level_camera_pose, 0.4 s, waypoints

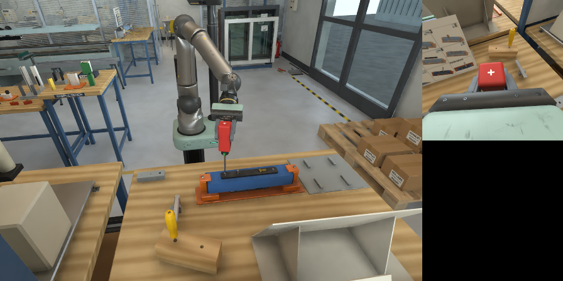R 29 440 699, -16 57 -80, -98 0 19, 42. Base. Camera 716, -2 54 84, 100 4 0
R507610425484557420402500519042 B500500500

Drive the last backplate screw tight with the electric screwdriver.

R507614425484558420402500519001
